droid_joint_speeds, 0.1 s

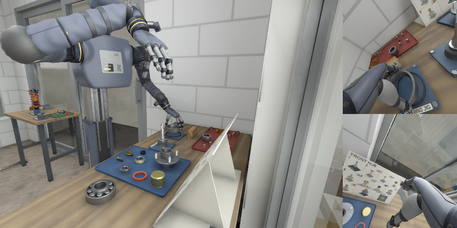R joints 82 31 -63 106 -126 99 -118, 568 -100 419, 0 0 -100, 100 0 0, 96, tips 15 -12 123, 21 106 124, 4 106 125, -13 107 122, -28 104 102. L joints -54 38 6 133 -4 -50 55, 253 349 63, 0 0 -100, -94 -33 0, 95, tips 15 7 124, 22 -103 125, 3 -102 125, -13 -97 122, -27 -96 107. Torso joints 820. Base. Camera 965 -471 426, -65 72 -24, 74 67 2

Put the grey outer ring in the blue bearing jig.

[0.00, 0.00, 0.00, -0.01, 0.00, 0.00, 0.00, 0.00, 0.000, 0.000, 0.000, 0.000, 0.000, 0.000, 0.000, 0.000, 0.000, 0.000, 0.000, 0.000, 0.000, 0.000, 0.000, 0.23, -0.12, -0.23, -0.15, -0.14, -0.02, -0.04, 0.17, 0.000, 0.000, 0.000, 0.000, 0.000, 0.000, 0.000, 0.000, 0.000, 0.000, 0.000, 0.000, 0.000, 0.000, 0.000, 0.001, 0.000, 0.000, 0.00]
